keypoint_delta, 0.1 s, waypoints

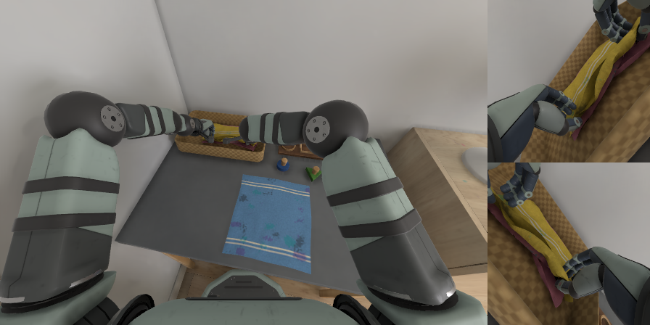R 18 517 525, 1 99 16, 5 -16 99, 15, tips 13 26 104, 18 53 106, 3 53 105, -10 53 102. L -144 519 549, 5 99 15, -28 16 -95, 15, tips 13 -25 104, 18 -53 105, 4 -53 105, -10 -54 102. Base. Head 0 52. Camera 556, 0 79 62, 100 0 0

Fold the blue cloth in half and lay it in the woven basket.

R498495489500499508500500499t500500500i500500499m500500500 L497494489503499507501500499t500500500i500500500m500500500r500500500 B499500500 E503500
